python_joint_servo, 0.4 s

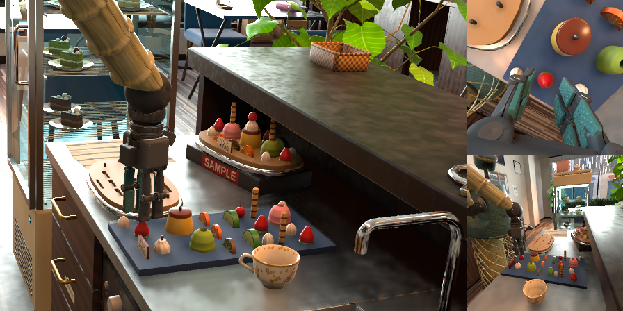R joints 142 39 18 123 -67 -46 20, 607 -289 76, 0 0 -100, 50 -87 0, 40. Torso joints 583. Base. Camera 466 -1687 657, 21 93 -31, 98 -19 8
arm.servo_j([2.472, 0.674, 0.320, 2.150, -1.176, -0.796, 0.350])
arm.gripper.move(0.040)
torso.move(0.583)
base.move(0.000, 0.000, 0.000)

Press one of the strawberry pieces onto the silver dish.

arm.servo_j([2.438, 0.663, 0.309, 2.147, -1.205, -0.760, 0.370])
torso.move(0.582)
